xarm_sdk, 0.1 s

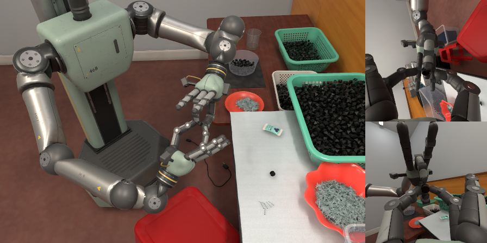R 669 -21 214, -10 86 51, 99 11 0, 14, tips 0 -18 145, 23 85 142, 0 14 146, -23 85 142. L 668 -17 219, 36 -80 -48, -6 50 -86, 30, tips 0 25 129, 23 -102 130, 0 -23 131, -23 -102 130. Camera 1073 -409 813, -54 44 -72, 68 73 -6
right.set_servo_cartesian([669.3, -20.9, 213.9, -0.1, -59.6, -83.3])
right.set_gripper_position(95)
right.move_thumb(0.0, -18.2, 144.6)
right.move_index(23.0, 84.9, 142.5)
right.move_middle(0.0, 13.5, 146.5)
right.move_ring(-23.0, 84.9, 142.5)
left.set_servo_cartesian([668.2, -17.3, 219.1, -119.3, 7.7, -160.1])
left.set_gripper_position(204)
left.move_thumb(0.0, 25.0, 128.6)
left.move_index(23.0, -102.2, 129.5)
left.move_middle(0.0, -22.9, 130.9)
left.move_ring(-23.0, -101.7, 130.0)

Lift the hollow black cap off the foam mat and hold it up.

right.set_servo_cartesian([669.2, -20.9, 214.0, -0.1, -59.6, -83.4])
right.set_gripper_position(0)
right.move_thumb(0.0, -12.3, 142.8)
right.move_index(23.0, 84.8, 142.6)
right.move_middle(0.0, 3.5, 142.3)
right.move_ring(-23.0, 84.8, 142.6)
left.set_servo_cartesian([667.1, -9.2, 223.2, -119.2, 7.8, -160.1])
left.move_thumb(0.0, 25.4, 128.8)
left.move_index(23.0, -102.3, 129.9)
left.move_middle(0.0, -23.1, 130.8)
left.move_ring(-23.0, -102.8, 129.5)
